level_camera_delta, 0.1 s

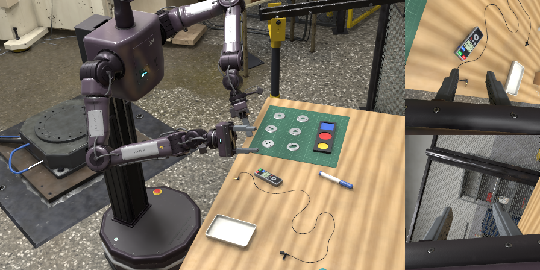R 95 994 1313, 90 -21 -38, 7 93 -36, 62. L 99 1148 1554, 25 76 -60, -9 -60 -80, 42. Camera 1296, -4 59 81, 100 7 0

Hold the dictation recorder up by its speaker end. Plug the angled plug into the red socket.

R536540511494508532500 L492507493502528484500
